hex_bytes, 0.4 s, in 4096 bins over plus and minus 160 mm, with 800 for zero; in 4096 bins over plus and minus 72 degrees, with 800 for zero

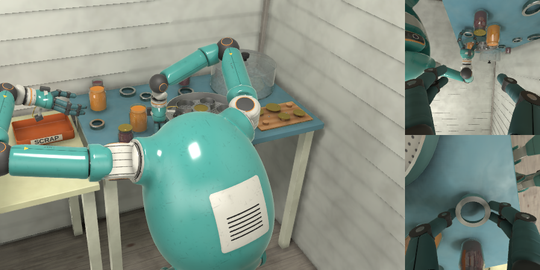R -122 1019 1516, 0 100 0, 13 0 -99, 55, tips 0 -37 145, 12 36 146, -12 36 146. L -399 810 1398, 82 34 45, -49 1 87, 91, tips 0 55 145, 12 -54 146, -12 -54 146. Base. Camera 1058, 3 55 83, 100 -5 0

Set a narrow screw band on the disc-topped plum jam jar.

62B80441A80C80466AADE800800800800800800800800800800800800800800800458800800800800800800800800800800800800
